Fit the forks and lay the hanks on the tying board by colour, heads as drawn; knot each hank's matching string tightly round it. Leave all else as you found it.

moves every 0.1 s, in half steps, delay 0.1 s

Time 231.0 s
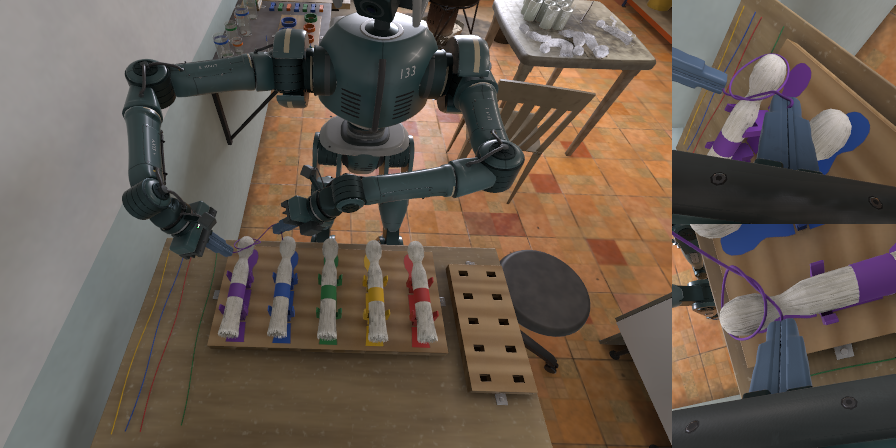C556 R444668344547588498490503401000e403610418 L469663358425566505565570530000e584619366

hold
hold
hold
hold
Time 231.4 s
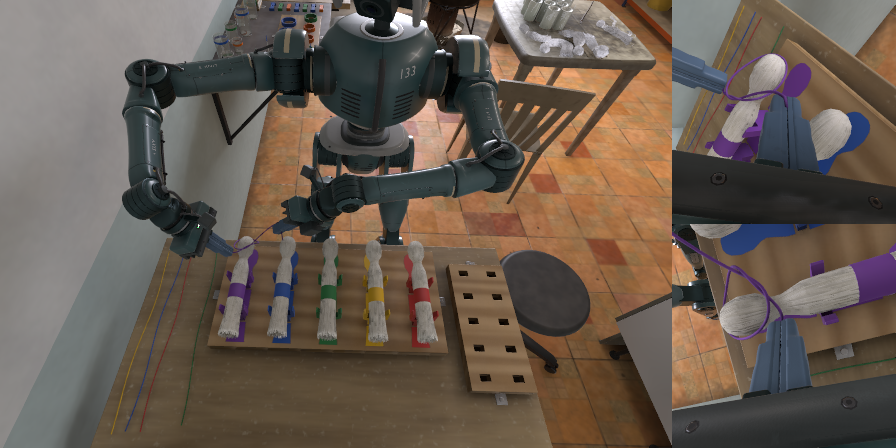C556 R444668344547588498490503401000e403610418 L469663358425566505565570530000e584619366

hold
hold
hold
hold
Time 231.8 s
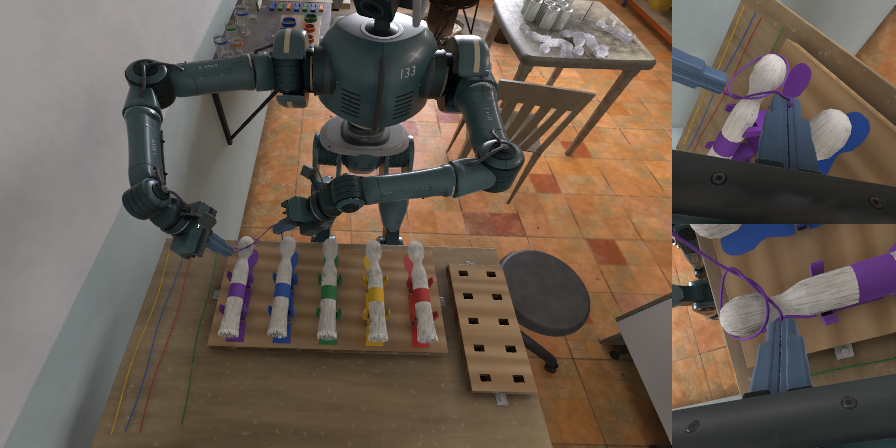C556 R444668344547588498490503401000e403610418 L469663358425566505565570530000e584619366

hold
hold
hold
hold
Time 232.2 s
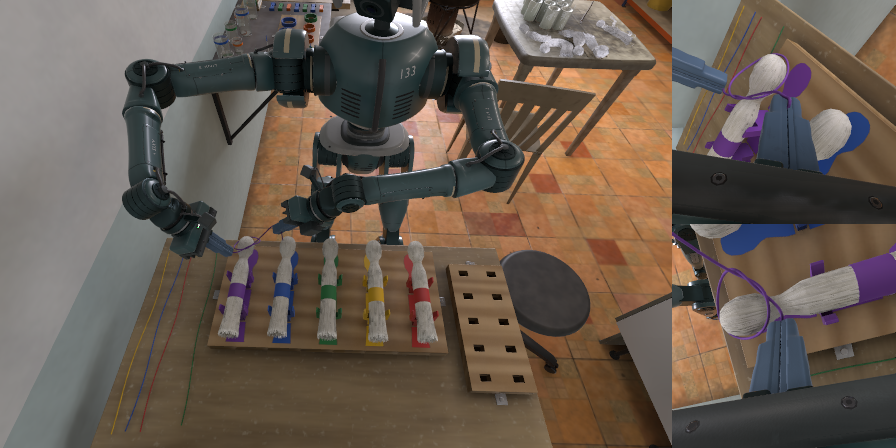C556 R444668344547588498490503401000e403610418 L469663358425566505565570530000e584619366

hold
hold
hold
hold
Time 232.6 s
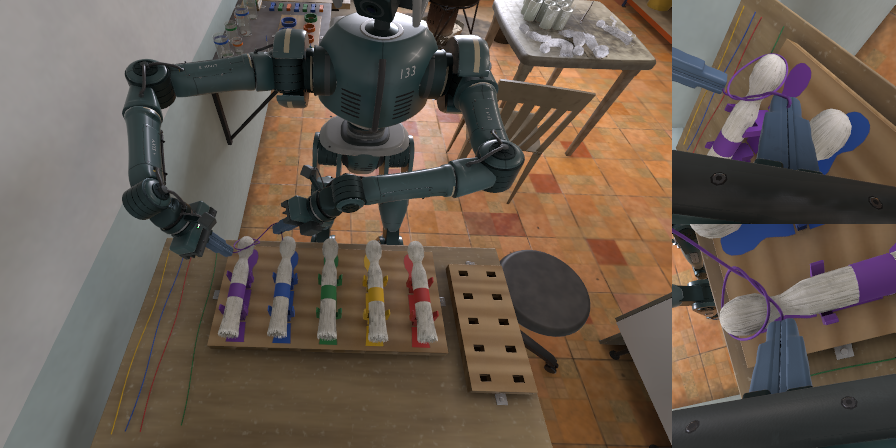C556 R444668344547588498490503401000e403610418 L469663358426567505565570530000e584619366

hold
hold
hold
hold
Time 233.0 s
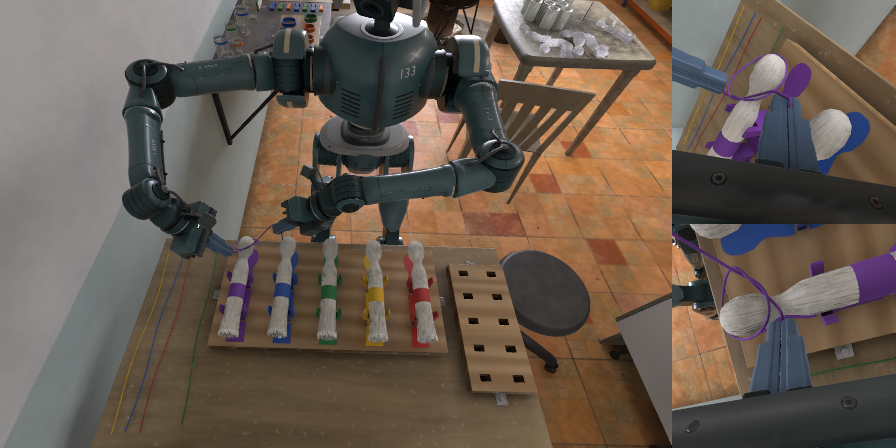C556 R444668344547588498490503401000e403610418 L469663358425566505565570530000e584619366

hold
hold
hold
hold
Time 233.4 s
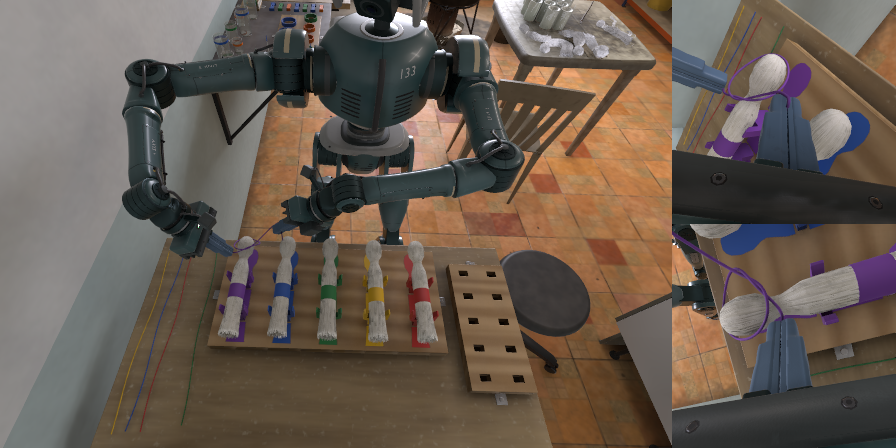C556 R444668344547588498490503401000e403610418 L469663358426567505565570530000e584619366

hold
hold
hold
hold
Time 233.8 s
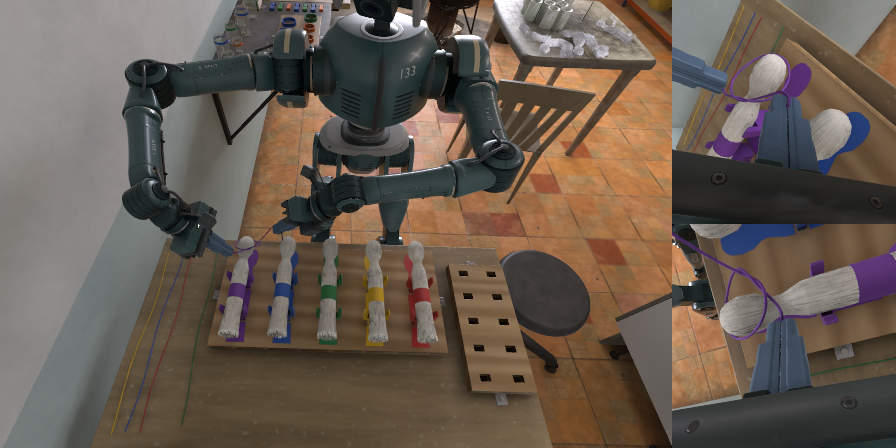C556 R444668344547588498490503401000e403610418 L469663358425567505565570530000e584619366

hold
hold
hold
hold
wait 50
